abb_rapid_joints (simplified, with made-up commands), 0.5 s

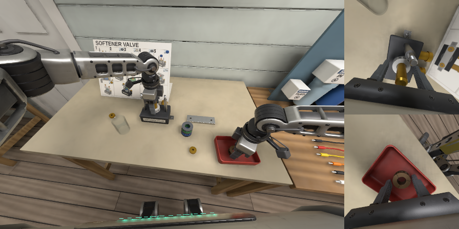R joints 87 72 -117 132 -112 69 14, 292 -270 28, 0 -1 -100, -77 64 0, 54. L joints 90 17 -105 76 -86 76 -41, 504 61 79, 0 0 -100, 99 -16 0, 64. Torso joints 427. Base. Head -3 50. Camera 117 -4 475, 64 -3 -77, -5 -100 0
T_ROB_R: MoveAbsJ [87.5,72.0,-117.2,131.9,-111.5,69.4,13.7], v10, fine, tool0;
T_ROB_R: g_MoveTo 53.7;
T_ROB_L: MoveAbsJ [90.2,16.7,-104.7,75.7,-86.1,75.9,-40.9], v10, fine, tool0;
T_ROB_L: g_MoveTo 64.4;
Set_torso [427.1];
Set_base [0.0,0.0,0.0];
Set_head [-2.7,50.1];

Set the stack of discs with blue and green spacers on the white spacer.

T_ROB_R: MoveAbsJ [94.2,66.8,-109.6,133.7,-100.0,77.7,11.0], v150, fine, tool0;
T_ROB_R: g_MoveTo 67.7;
T_ROB_L: MoveAbsJ [97.5,18.0,-100.3,77.6,-81.2,83.6,-41.0], v200, fine, tool0;
T_ROB_L: g_MoveTo 76.4;
Set_base [0.1,0.0,0.0];
